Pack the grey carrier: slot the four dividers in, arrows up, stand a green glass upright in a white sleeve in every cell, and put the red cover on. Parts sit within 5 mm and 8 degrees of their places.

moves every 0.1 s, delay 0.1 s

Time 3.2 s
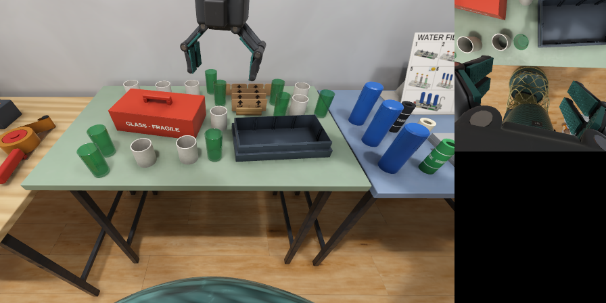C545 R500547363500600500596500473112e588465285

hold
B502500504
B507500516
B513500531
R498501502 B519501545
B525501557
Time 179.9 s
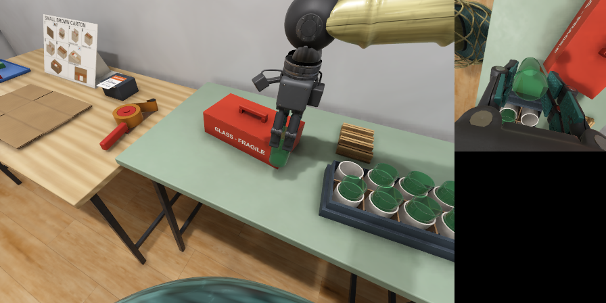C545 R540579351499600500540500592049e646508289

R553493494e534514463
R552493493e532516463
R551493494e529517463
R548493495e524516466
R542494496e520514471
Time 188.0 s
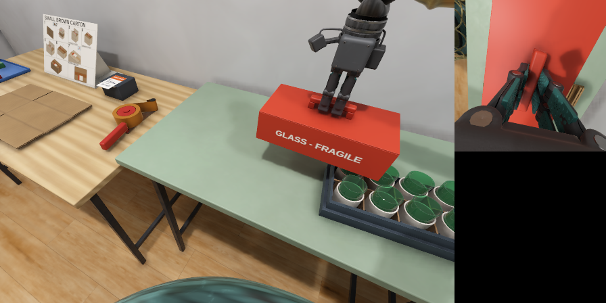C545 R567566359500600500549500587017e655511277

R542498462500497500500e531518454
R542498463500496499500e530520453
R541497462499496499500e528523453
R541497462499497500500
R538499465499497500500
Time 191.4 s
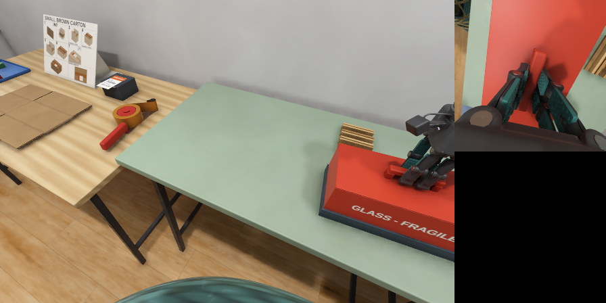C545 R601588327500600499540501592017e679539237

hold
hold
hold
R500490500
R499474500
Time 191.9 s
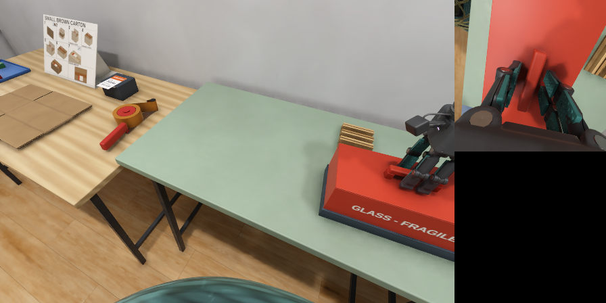C545 R601588327500600499540501592040e679539237

R497459498e496488501
R495451496
R493451494
R490455490
R490465490
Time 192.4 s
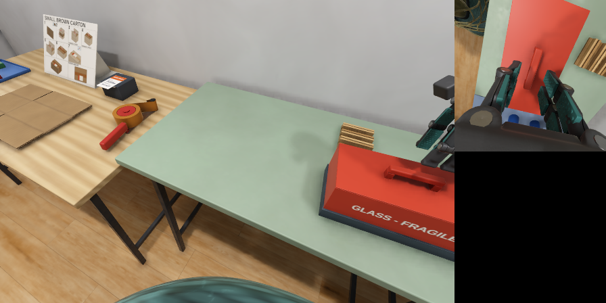C545 R599564325500600500540500592040e676529236

R491477492
R494487495
hold
hold
hold
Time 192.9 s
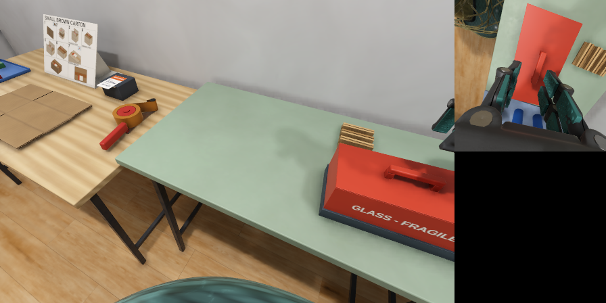C544 R596555322500600500540501592040e675526236

hold
hold
hold
hold
hold
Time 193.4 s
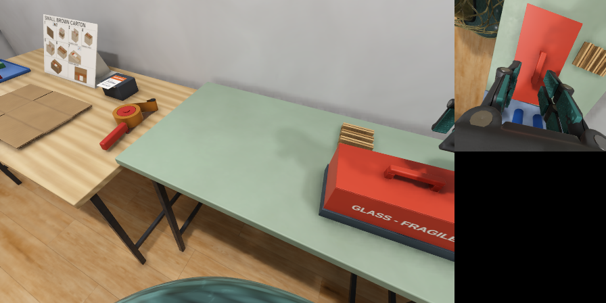C545 R596555322500600499540501592040e675526236

hold
hold
hold
hold
hold
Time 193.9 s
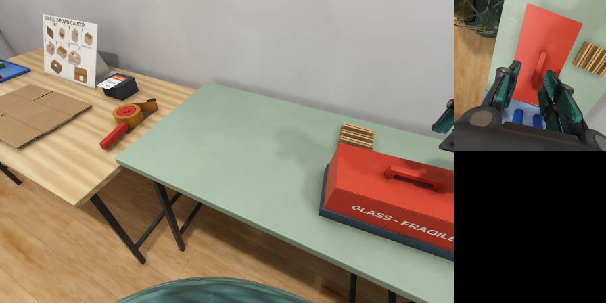C544 R596555322500600499540501592040e675526236

done
